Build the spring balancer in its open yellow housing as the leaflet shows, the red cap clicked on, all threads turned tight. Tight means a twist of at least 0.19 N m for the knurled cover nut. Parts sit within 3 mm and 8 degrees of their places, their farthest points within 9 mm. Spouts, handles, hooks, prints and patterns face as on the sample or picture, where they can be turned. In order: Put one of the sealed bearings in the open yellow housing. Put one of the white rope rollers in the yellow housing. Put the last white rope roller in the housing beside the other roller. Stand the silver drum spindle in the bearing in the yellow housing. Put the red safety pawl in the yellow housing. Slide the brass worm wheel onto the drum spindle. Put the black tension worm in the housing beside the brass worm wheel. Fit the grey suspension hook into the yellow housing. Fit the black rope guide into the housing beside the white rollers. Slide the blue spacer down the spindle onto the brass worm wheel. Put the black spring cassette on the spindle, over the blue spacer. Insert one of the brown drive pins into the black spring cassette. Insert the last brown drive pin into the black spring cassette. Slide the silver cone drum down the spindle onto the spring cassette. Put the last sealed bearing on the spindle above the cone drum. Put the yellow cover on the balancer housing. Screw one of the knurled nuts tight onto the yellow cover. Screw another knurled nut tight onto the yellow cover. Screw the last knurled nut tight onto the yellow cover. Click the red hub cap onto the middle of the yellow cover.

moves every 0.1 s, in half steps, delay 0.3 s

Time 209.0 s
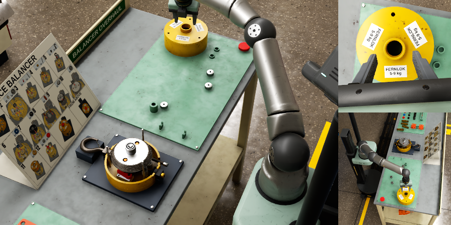C548 R515801639507595530598500479061e571748554

R500502500
R500514504
R501528510
R502538513
R503540511
R504534509e507522513
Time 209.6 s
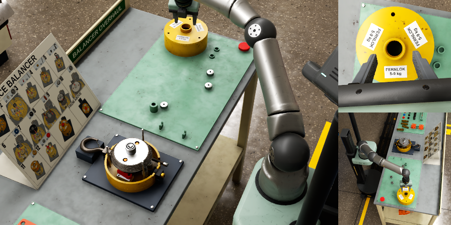C548 R515802640507595530598500479061e571748554

R502522508e508520511
R500510504
hold
hold
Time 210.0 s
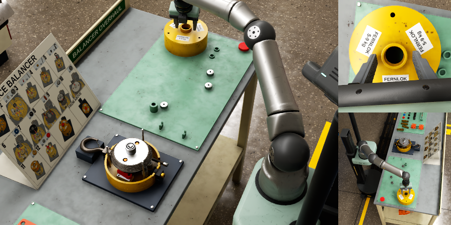C548 R516810642507595530598500479061e572753557

hold
R500500500500500500460
R500500500500500500460
R500500500500500500460
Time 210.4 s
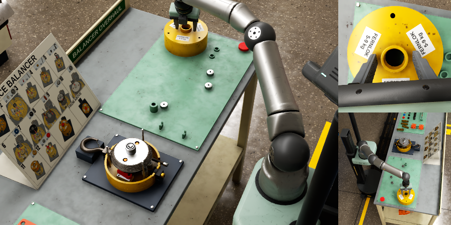C548 R516811643507595530598500479061e572754557

R500500500500500500490
R501498498500500500490
R497488489500500500490
R493474476500502500500
R485460448
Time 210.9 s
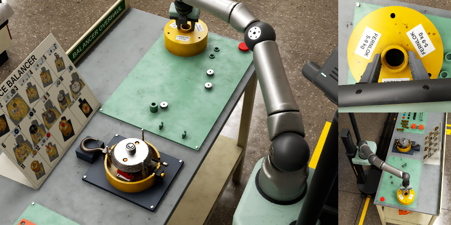C548 R516811643507595530598500479046e572754557

R480452423502502501500
R476454410502504501500
R475460407500504500500
R474466406500504500500
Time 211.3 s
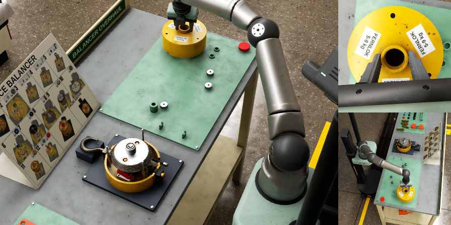C548 R513806634507595530597500478046e574749555

R475468404500504500500
R474468402500504500500
R473470403
R473470403500504500500
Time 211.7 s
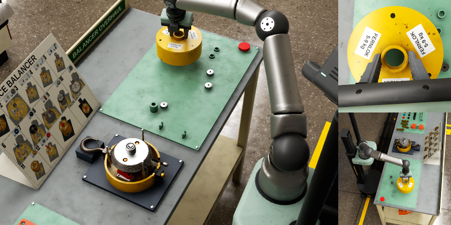C548 R508799614508595530597500474046e578736547

R473470403
R471470402500504500500
R473470403
R473470403500504500500
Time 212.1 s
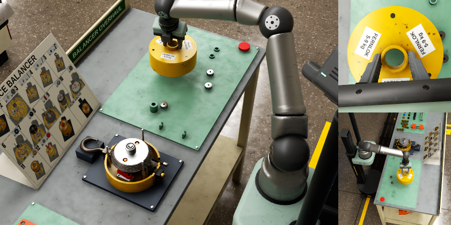C548 R502793593509595530596500471046e578726539

R475470404
R473470403500502500500
R473470403500504500500
R472470405500504500500
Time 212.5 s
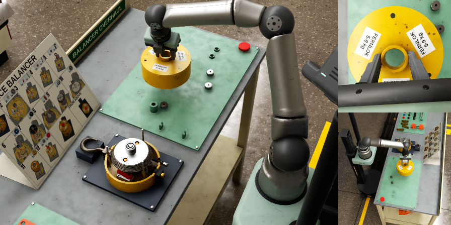C548 R496787572510595529595500468046e576719530

R474470406500504500500e479480459
R475470404e477482458
R473470403500502500500e477486463
R472472405500504500500
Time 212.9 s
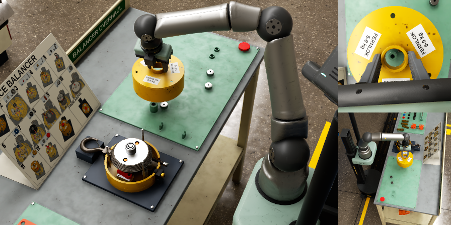C548 R490782551511595529594500466046e573714521

R474470406
R475470404500504500500
R475472404
R472474405500502500500
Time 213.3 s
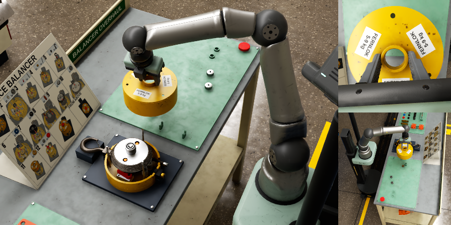C548 R483776529512595528593500463046e567711513

R473474403502504501500
R473480403
R475488404500504500500
R474500409
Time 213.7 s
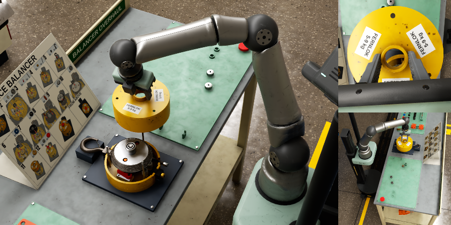C548 R477771508512595528592500461046e560710508

R478514420500502500500
R487524448
R495526477
R499514493
